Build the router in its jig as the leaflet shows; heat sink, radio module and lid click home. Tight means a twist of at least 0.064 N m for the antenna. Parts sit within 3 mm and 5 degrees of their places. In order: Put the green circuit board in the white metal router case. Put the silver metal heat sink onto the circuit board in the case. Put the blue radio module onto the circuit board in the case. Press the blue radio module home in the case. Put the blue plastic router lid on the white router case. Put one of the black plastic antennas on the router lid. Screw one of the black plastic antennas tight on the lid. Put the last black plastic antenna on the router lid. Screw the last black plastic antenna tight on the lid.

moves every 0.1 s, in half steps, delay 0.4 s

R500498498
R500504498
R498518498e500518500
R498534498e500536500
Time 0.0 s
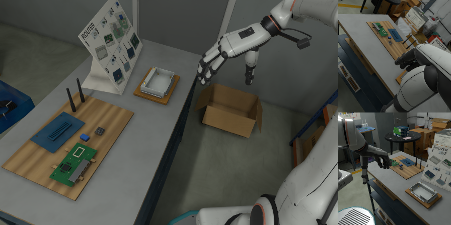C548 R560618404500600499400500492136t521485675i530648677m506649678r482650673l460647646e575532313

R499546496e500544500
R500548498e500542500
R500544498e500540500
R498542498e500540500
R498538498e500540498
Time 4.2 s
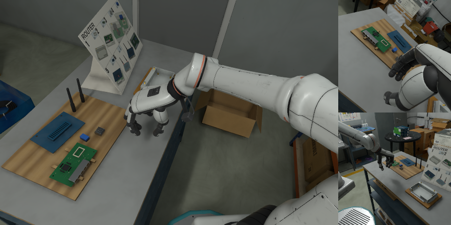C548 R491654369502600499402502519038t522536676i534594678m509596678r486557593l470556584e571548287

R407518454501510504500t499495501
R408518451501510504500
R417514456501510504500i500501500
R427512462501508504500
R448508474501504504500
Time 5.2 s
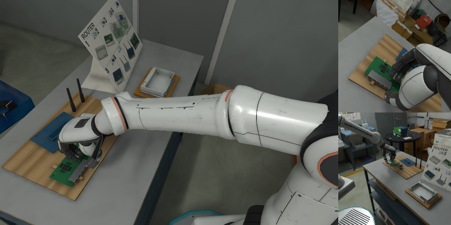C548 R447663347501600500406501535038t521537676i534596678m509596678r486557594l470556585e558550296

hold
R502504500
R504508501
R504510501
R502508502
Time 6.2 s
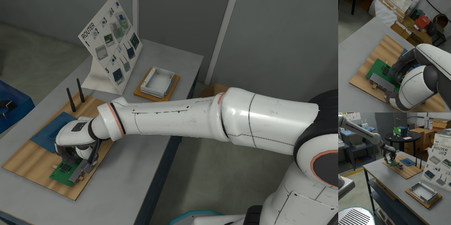C548 R446666347500600500407500536038t521537676i534596678m509596678r486557594l470556585e557550296

R502510502
R502510500
R502510500
R502508500
R502508500
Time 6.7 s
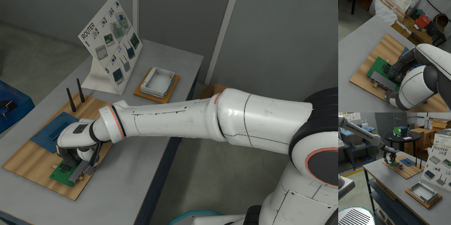C548 R446669347500600500407500536038t521537676i534596678m509596678r486557594l470556585e555550297

R500506500
R500506500
R502498500
hold
hold
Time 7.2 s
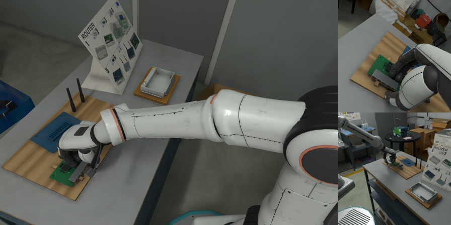C548 R446671347500600500407500536038t521537676i534596678m509596678r486557594l470556585e554550298

hold
hold
hold
Rt500504500i500496500m500496500
hold
Rt500504500i500496500m500496500
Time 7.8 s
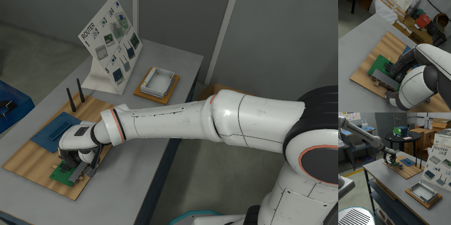C548 R447671348500600500407500536038t521537676i534596678m509596677r486557594l470556585e554550298

Rt500503500i500496500m500496500
Rt500503500i500496500m500496500
Rt500503500i500495500m500496500
Rt500503500i500495500m500496500
Rt500503500i500495500m500496500
Rt500503500i500495500m500496500
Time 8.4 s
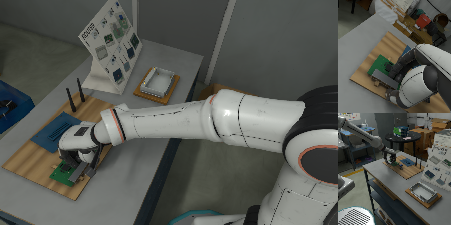C548 R446671348500600500407500536026t522543676i534590678m509590678r486557594l470556585e554550298

Rt500499500i500501500m500499500
Rt500506498i499497499m500498499r500500499l501500499
Rt501514496i499494498m500495498r500500496l501500496
Rt502519495i498490497m500492497
Rr500500496l501501496
Rt501518495r500500496l501501496
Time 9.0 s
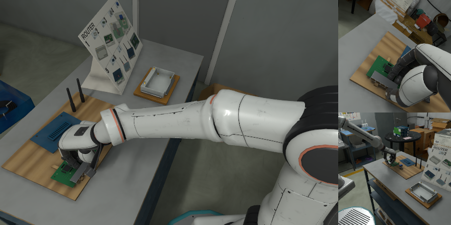C548 R446671348500600500407500536020t522544676i534585678m509585678r486557594l470556584e554550298

Rm499492497r500501496
Rr500501496l500501497
Rr500501496l500501497
hold
Rt502518495r500501496l500501497
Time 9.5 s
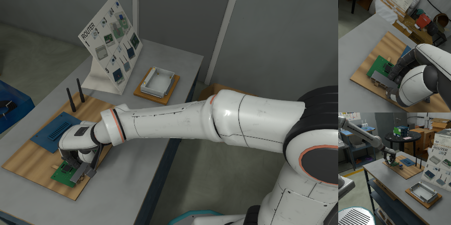C548 R447671347500600500407500536017t521546676i533584678m509585678r486557587l470557578e554550298

hold
R502490500
R502470500m500492496r499502498l500501499
R517454511
R546454534502500500500
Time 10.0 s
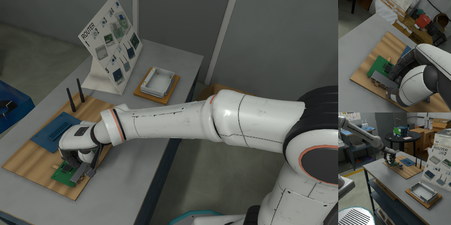C548 R447671347500600500407500536017t521547676i533584678m508585678r486558581l469559573e554550298

R572462553
R582466561502498500500
R585470566
R586474570504500497500
R581480575503500495500
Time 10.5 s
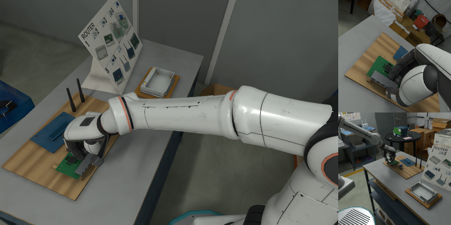C548 R455662354500600501407499536017t521547676i533585678m509585677r486560580l469560573e563549294

R574484583
R567492588503498495500
R566498593
R562498593504500497500
R561500598504500497500
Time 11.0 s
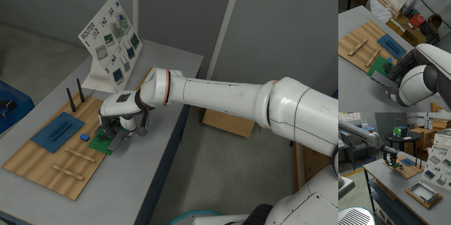C548 R477655373500600503406499535017t522547676i533585678m509585677r486560580l469560572e568548291

R558500594504500497500
R560500594505500497500
R558500592
R557500597504500497500
R551504598504500497500
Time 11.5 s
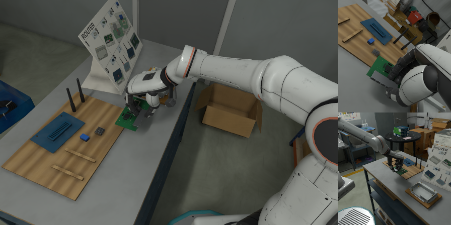C548 R493655399501600505406499533017t521547676i533585678m509585677r486560580l469560572e564550303

R543506601505500497500
R535510601506500499500
R528512605506500499500
R523514601
R517512592504500499500
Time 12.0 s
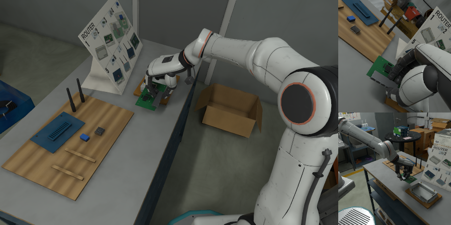C548 R508656426503600508405500533017t521547676i533585678m509585677r486560580l469560572e562555321

R513510575506500499500
R509506553
R504502532
hold
hold
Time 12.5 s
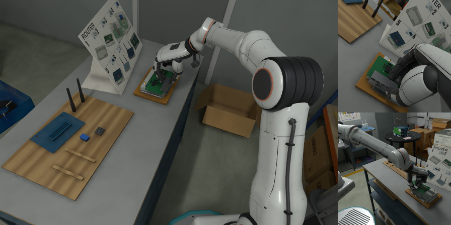C548 R514660452504599510405501532017t521547676i533585678m509585677r486560580l469560572e561567342

hold
R500498498
hold
hold
R500500498
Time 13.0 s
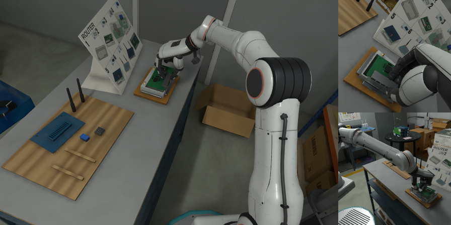C548 R515660457504599511405500532017t521547676i533585678m509585677r486560580l469560572e561569345

R498502498500500502500
R497504496
R500506498500500502500
R500506498
R500506498
R500506498
R499506496
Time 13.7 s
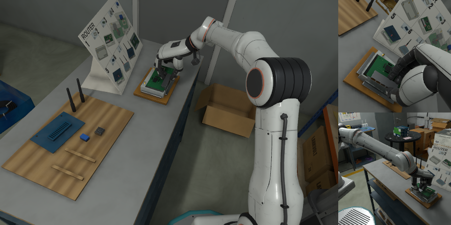C548 R514662457503599511405499532017t521547676i533585678m509585677r486560580l469560572e561569345

R499504494
R498500492
R499500494496500501500
R500502498493500504500
R500504502491500504500
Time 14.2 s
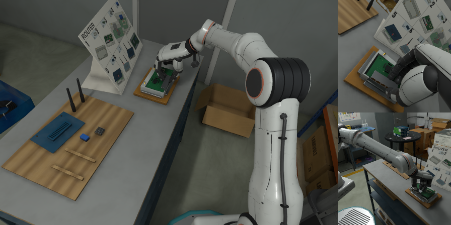C548 R514664457503599511405499532017t521547676i533585678m509585677r486560580l469560572e561570346

R500504502489500504500
R500506502489500504500
R502508502491500504500
R502506502494500501500
R500506500
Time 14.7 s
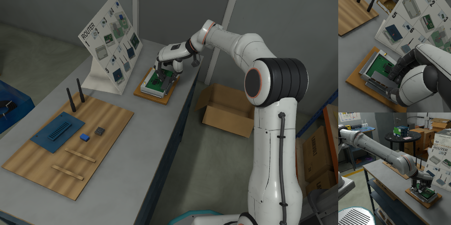C548 R514665456501600506405499532017t521547676i533585678m509585677r486560580l469560572e561573349

R498504500
R500506500
R500506500
R500508498
R500506498
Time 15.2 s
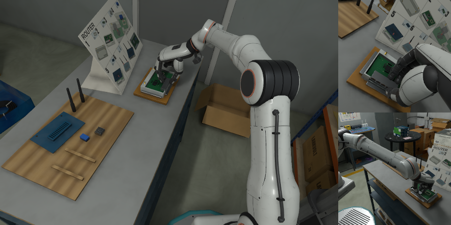C548 R514667457499600500405499532017t521547676i533585678m509585677r486560580l469560572e562576352

R500506498
R500504498
R500504498
R500504498
R500506498
